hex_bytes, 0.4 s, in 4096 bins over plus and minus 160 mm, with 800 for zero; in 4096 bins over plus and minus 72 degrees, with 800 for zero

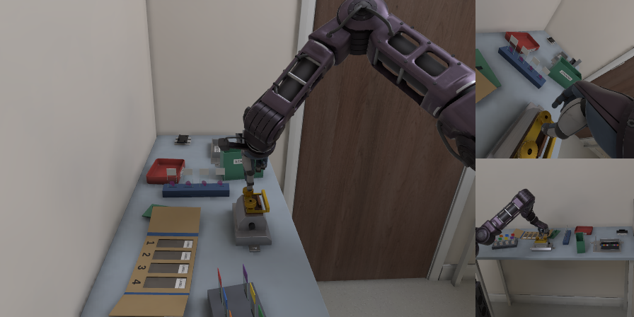R 35 366 688, 0 100 0, -9 0 100, 20, tips 13 17 105, 13 62 105, 5 37 62, -8 34 56, -18 33 50. Base. Camera 476, 1 41 91, 100 -3 0

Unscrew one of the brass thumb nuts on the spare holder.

7FB8068F2800800800E5780584B7FD8027B2800800800800800800800800800800800800800
